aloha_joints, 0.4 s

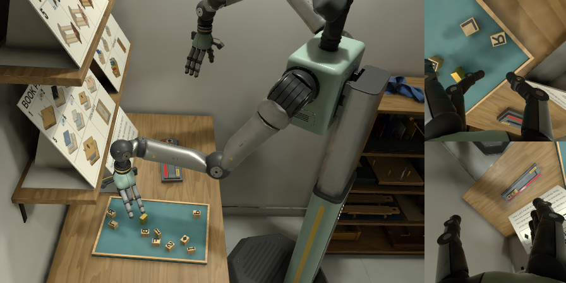R joints 128 3 -118 85 -68 40 79, 545 2 426, 0 0 -100, 0 100 0, 126, tips 0 -75 145, 23 74 147, 0 74 147, -23 74 147. L joints 23 17 16 72 50 -103 88, 521 518 78, 1 -2 -100, 93 -38 1, 39, tips 0 29 145, 23 -103 129, 0 -27 147, -23 -103 129. Torso joints 839. Base. Camera -262 1307 1205, 38 -70 -61, -84 -54 9
[0.402, 0.302, 0.272, 1.254, 0.870, -1.802, 1.527, 0.31, 0.000, 0.029, 0.145, 0.023, -0.103, 0.129, 0.000, -0.027, 0.147, -0.023, -0.103, 0.129, 2.239, 0.061, -2.068, 1.478, -1.192, 0.702, 1.384, 1.00, 0.000, -0.075, 0.145, 0.023, 0.074, 0.147, 0.000, 0.074, 0.147, -0.023, 0.074, 0.147, 0.839, 0.000, 0.000, 0.000]

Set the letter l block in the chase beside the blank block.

[0.506, 0.366, 0.405, 1.047, 0.958, -1.703, 1.676, 0.31, 0.000, 0.029, 0.145, 0.023, -0.103, 0.129, 0.000, -0.027, 0.147, -0.023, -0.102, 0.129, 2.239, 0.062, -2.068, 1.479, -1.192, 0.702, 1.384, 1.00, 0.000, -0.075, 0.145, 0.023, 0.074, 0.147, 0.000, 0.074, 0.147, -0.023, 0.074, 0.147, 0.839, 0.000, 0.000, 0.000]
